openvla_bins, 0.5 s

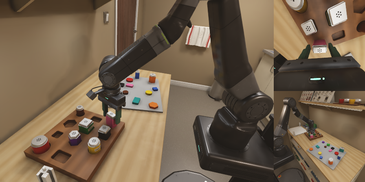R -107 111 641, -8 86 50, -78 -36 50, 63. Camera 497, 8 -86 -50

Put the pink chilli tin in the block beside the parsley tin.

128 125 126 128 128 128 79
